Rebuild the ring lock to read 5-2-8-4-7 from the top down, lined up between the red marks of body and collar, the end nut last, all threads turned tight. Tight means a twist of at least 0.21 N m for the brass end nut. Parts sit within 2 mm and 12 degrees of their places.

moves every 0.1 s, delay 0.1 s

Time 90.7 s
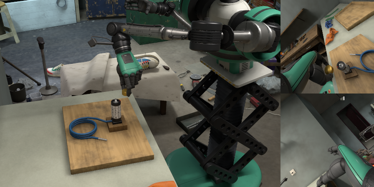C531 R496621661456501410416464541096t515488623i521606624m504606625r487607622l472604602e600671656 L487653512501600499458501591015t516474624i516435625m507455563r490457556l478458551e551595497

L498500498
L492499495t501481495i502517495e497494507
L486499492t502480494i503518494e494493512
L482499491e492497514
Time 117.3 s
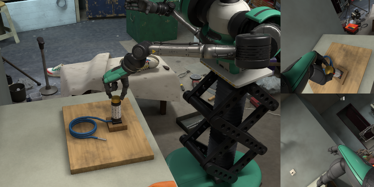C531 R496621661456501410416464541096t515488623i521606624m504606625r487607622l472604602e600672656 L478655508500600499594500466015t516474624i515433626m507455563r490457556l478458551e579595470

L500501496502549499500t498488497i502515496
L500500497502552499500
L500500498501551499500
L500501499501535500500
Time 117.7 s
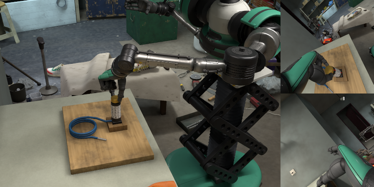C531 R496621661456501410416464541096t515488623i521606624m504606625r487607622l472604602e600672656 L478655508500600499551500414016t516474624i515432626m507455563r490457556l478458551e572608473

L500500499501516499500
hold
L500500498501500499500
Lt498489497i503514496
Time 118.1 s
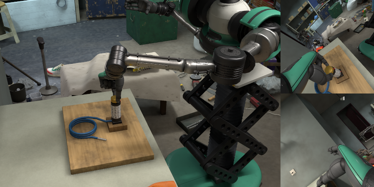C531 R496621661456501410416464541096t515488623i521606624m504606625r487607622l472604602e600672656 L479655508500600500530500405016t516474624i515432626m507455563r490457556l478458551e565610478

hold
L500500499500496499500t499494499i501508499
L500501499500489499500t500499500i499501500
L500501499500476498500t500501500i499499500e517493488
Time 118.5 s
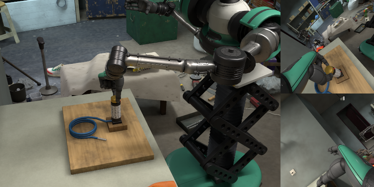C531 R496621661456501410416464541096t515488623i521606624m504606625r487607622l472604602e600672656 L478655508500600500533500406016t515474624i515431626m507455563r490457556l478458551e566610477

L500501499500459498500t500502500
L501500500500450499500t501502500i500499500
L501501500500449500500t501503500i500499500e528482485
L500500500500452500500t500505500i500495499m500501504r500502502l500501501
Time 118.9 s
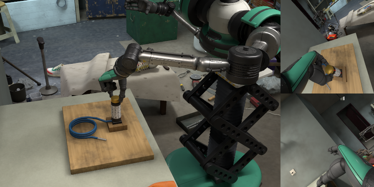C531 R496621661456501410416464541096t515488623i521606624m504606625r487607622l472604602e600671656 L478656508501600499577499436020t516476624i515428626m507455563r490457556l478458551e575606471

L500501501500453500500t499504500m500501506r500502506l501502505
L500500501500454500500i500498499m499500506r500500505l500501504
L500500501500453500500i500501500m499500506r500500503l500501503e492489506
L499500500499448500500m500500505r500500502l500500502
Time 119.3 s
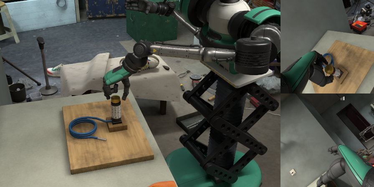C531 R496621661456501410416464541096t515488623i521606624m504606625r487607622l472604602e600672656 L478656508501600500600499496026t515481624i515424625m506456569r490459561l478460555e579599470

L498500500499444500500m500500502r500500502
L498500500499443500500m500500502r500500502l501500502
L499500500499443499500r500500502e461495530
L499500500498442498500r500500502l500500502e457495538
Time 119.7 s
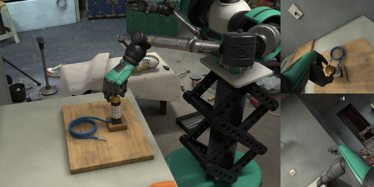C531 R496621661456501410416464541096t515488623i521606624m504606625r487607622l472604602e600672656 L478656508500600501575499566025t515481624i515425625m506456573r490459563l479460557e570596475

L499500500498442498500r500500502e459495542
L499500501499442498500
L500500501499443499500r500501501
L500500501499443499500l501501501e468515544
